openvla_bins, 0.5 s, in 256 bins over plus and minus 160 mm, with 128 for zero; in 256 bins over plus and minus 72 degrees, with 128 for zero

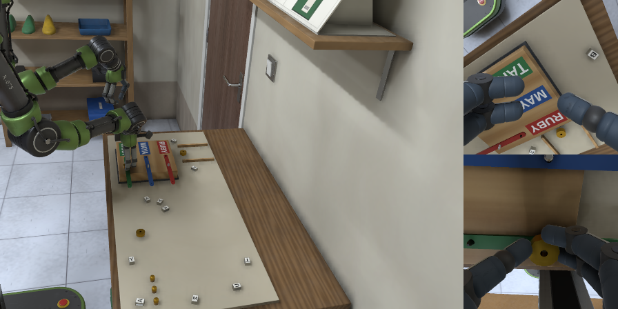R -373 33 1610, -10 86 51, 39 50 -77, 13, tips 0 -16 143, 12 9 144, -12 20 147. L -442 -205 1723, -7 86 50, 38 -44 81, 26, tips 0 22 129, 12 -21 131, -12 -21 131. Base. Camera 957, 10 -86 -51

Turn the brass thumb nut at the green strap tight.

128 128 128 125 150 140 1 128 132 125 128 125 127 128 123 124 128 128 128 128 128 128 53 128 128 128 128 128 128 128 128 128 128 128 128
